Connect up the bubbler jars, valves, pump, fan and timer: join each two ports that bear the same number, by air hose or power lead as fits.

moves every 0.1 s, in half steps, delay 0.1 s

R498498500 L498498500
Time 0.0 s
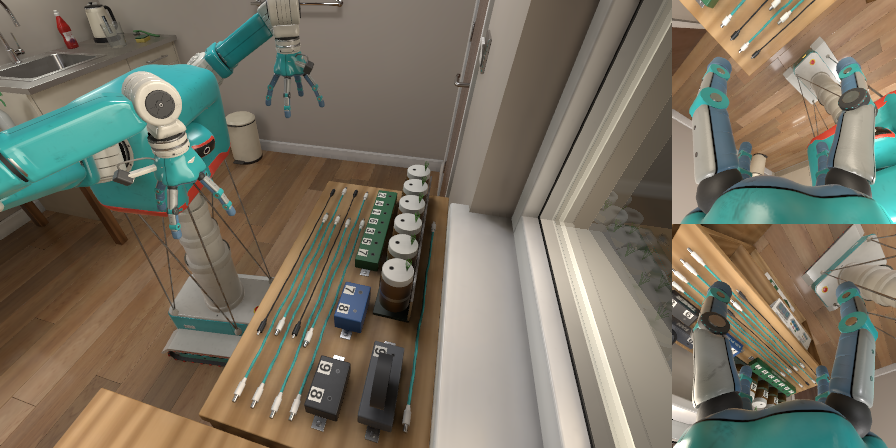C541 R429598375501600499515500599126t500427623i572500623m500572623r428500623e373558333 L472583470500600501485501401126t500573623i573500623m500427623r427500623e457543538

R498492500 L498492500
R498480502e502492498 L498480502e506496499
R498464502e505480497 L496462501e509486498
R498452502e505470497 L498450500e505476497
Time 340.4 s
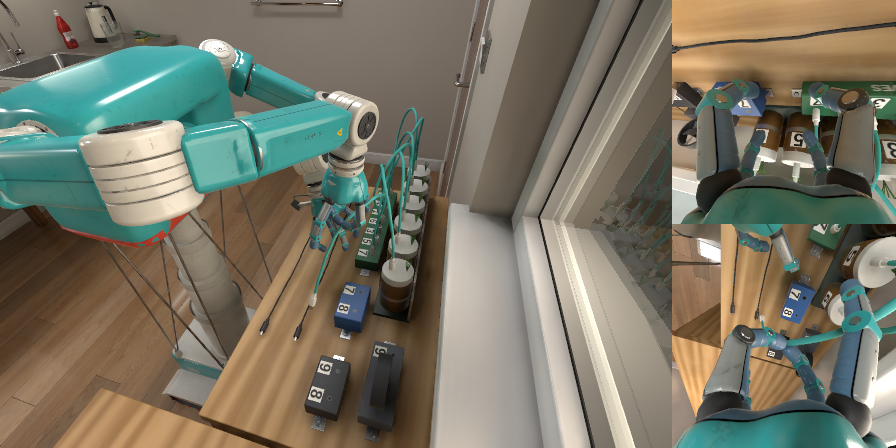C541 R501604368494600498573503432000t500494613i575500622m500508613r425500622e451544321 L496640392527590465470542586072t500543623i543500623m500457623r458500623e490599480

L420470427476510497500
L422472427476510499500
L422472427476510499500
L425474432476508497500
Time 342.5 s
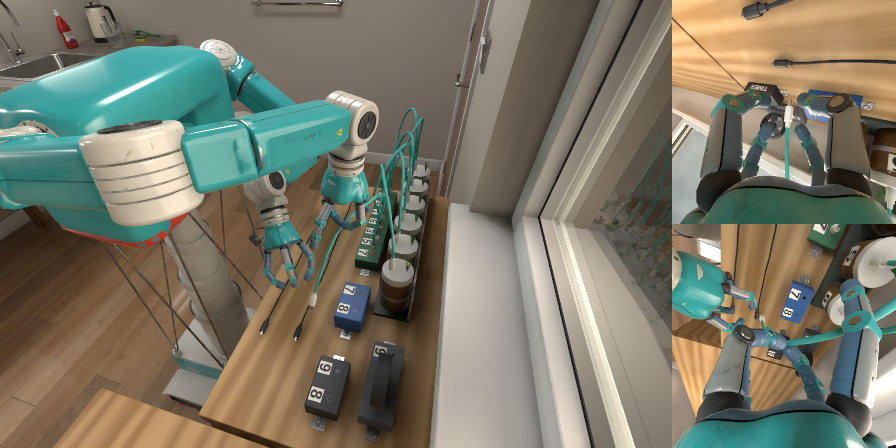C541 R501604368494600498573503432000t500494613i575500622m500508613r425500622e451544321 L477641363526575440486565575035t500525622i524500622m500476622r476500622e482605463

L530512468t500505502i507500503m500494503r494500503
L525506473i511500504m500489504r489500504
L516502483
L508498494
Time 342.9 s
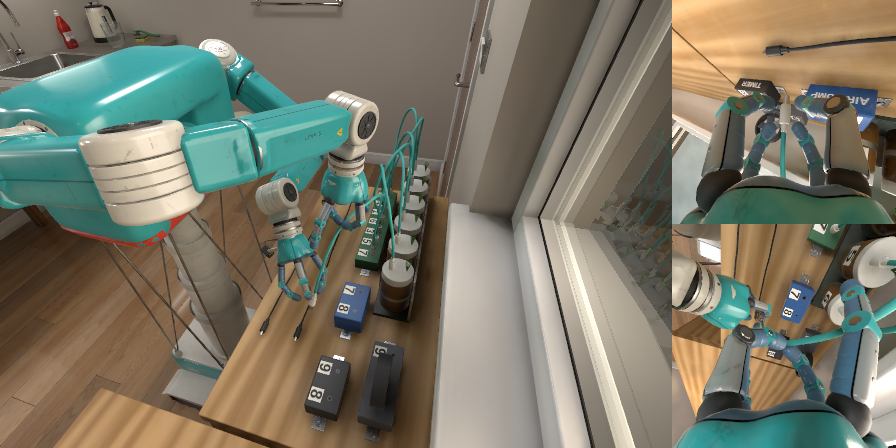C541 R501604368494600498573503432000t500494613i575500622m500508613r425500622e451544321 L483644357527575440487564575037t500526623i525500623m500475623r475500623e481604459

hold
hold
L498498500
Lt500495500i496500500m500504500r504500500
L502502498i495500500m500505500
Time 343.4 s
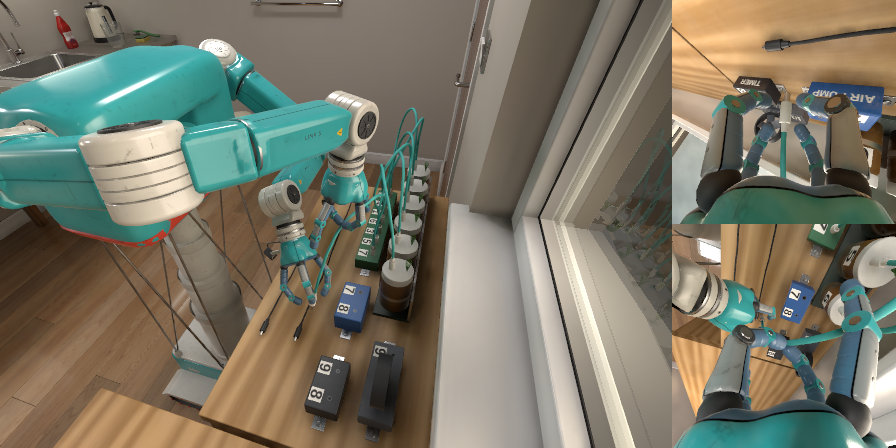C541 R501604368494600498573503432000t500494613i575500622m500508613r425500622e451544321 L484644356527575440487565575038t500526623i526500623m500474623r474500623e481604459

L505504497t500494500i495500500r505500500
L505504497t500495500i495500500m500505500r505500500
L503500497t500495500i495500500m500505500r505500500
Lt500495500i495500500m500505500r505500500
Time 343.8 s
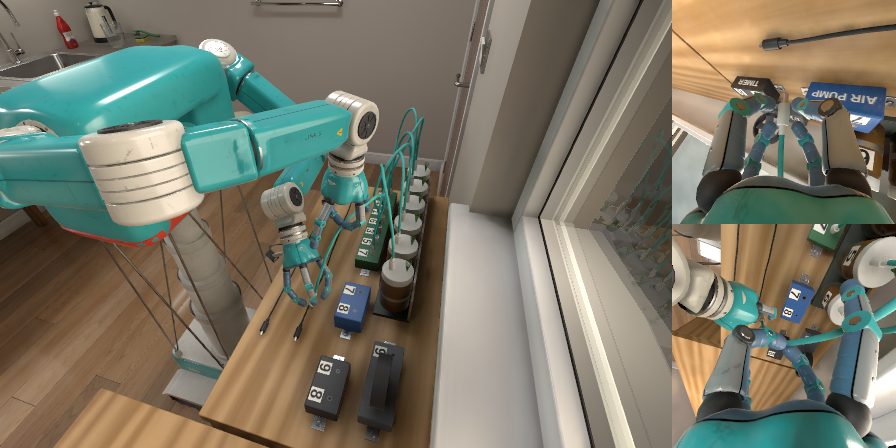C541 R501604368494600498573503432000t500494613i575500622m500508613r425500622e451544321 L486645355527575440487565575025t500519623i520500623m500480623r480500623e481604458

Lt500495500i495500500m500505500r505500500
Lt500495500i495500500m500505500r505500500
Lt500495500i495500500m500505500r505500500
L498498502t500495500i495500500m500505500r505500500
